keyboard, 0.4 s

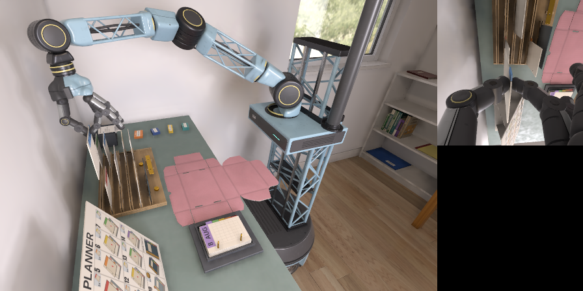R -412 392 675, 13 99 -5, 92 -11 38, 0, tips 0 -11 175, 30 98 175, 0 8 177, -30 99 175. Base. Camera 717, 2 55 84, 100 -3 0

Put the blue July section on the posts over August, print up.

> d9 r8 w4 index 0 -1 1
